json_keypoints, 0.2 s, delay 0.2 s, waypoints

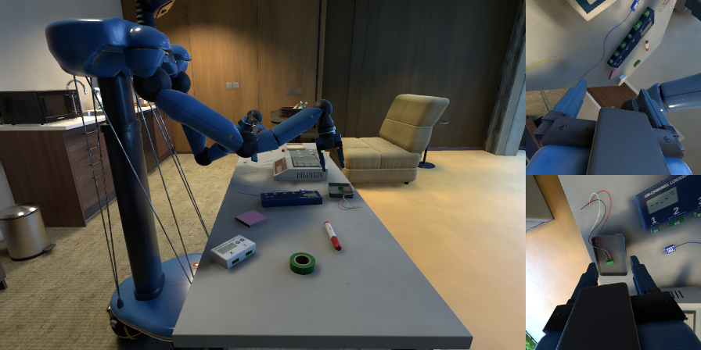R 705 -172 112, 18 -21 -96, -95 21 -23, 60. L 435 -15 144, 4 -84 -54, 45 -47 76, 93. Base. Camera 333 -1165 434, 9 94 -33, 99 -10 -1
{"right": {"points": [683.1, -146.0, 227.3, 743.3, -180.3, 121.4, 666.9, -163.1, 103.0]}, "left": {"points": [430.7, 85.6, 209.6, 460.7, -41.7, 187.1, 409.4, 11.7, 101.5]}, "base": [0.0, 0.0, 0.000]}

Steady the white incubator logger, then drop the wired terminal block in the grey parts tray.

{"right": {"points": [669.9, -149.0, 241.4, 729.7, -183.7, 135.3, 653.1, -167.0, 117.2]}, "left": {"points": [431.9, 85.3, 210.0, 461.5, -41.9, 186.4, 409.1, 12.0, 101.8]}, "base": [0.0, 0.4, 0.000]}
